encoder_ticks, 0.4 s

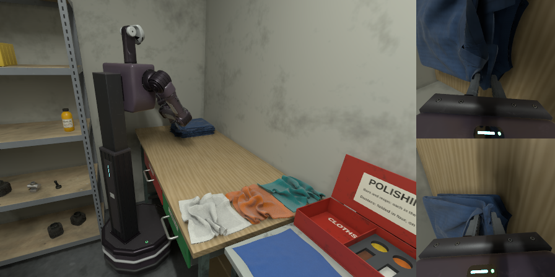R joints 36 6 -77 85 63 -101 -52, 491 11 911, 40 -22 -89, -79 42 -46, 26. L joints 91 44 -122 93 -33 -10 18, 581 180 910, 40 -22 -89, -78 42 -46, 25. Torso joints 818. Base. Camera -784 -1157 1441, 77 54 -34, 58 -82 3
2459,2111,1168,3020,2761,902,1453,26,3084,2550,664,3111,1672,1929,2252,25,818,0,0,2048

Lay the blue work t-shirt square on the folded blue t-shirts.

2461,2111,1169,3028,2760,891,1455,29,3091,2553,666,3121,1655,1926,2263,28,818,0,0,2048
